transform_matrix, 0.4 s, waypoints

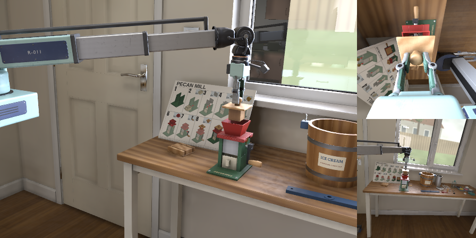R 503 -765 276, 0 0 -100, -100 9 0, 30. Base. Camera -742 -1102 540, 87 41 -26, 43 -90 3
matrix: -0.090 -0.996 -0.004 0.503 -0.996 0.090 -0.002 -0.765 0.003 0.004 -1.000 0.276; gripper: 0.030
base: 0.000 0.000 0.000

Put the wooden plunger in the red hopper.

matrix: -0.090 -0.996 -0.004 0.504 -0.996 0.090 -0.002 -0.765 0.003 0.004 -1.000 0.243; gripper: 0.020
